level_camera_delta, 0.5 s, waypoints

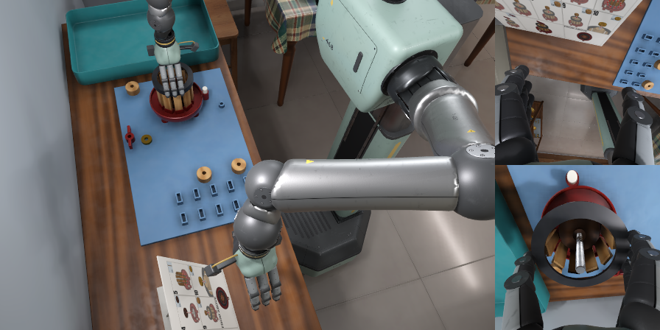R -206 1016 911, 0 100 0, 21 0 -98, 126, tips 0 -71 147, 23 74 146, 0 78 144, -23 73 147. L 41 836 234, 0 100 0, -40 0 92, 126, tips 0 76 145, 23 -74 147, 0 -74 147, -23 -74 147. Base. Camera 1183, 4 87 49, 100 -4 0

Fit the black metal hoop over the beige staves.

R500516500499500501490t500514503i500493502m500495502r500492502 L500500500 B500500500
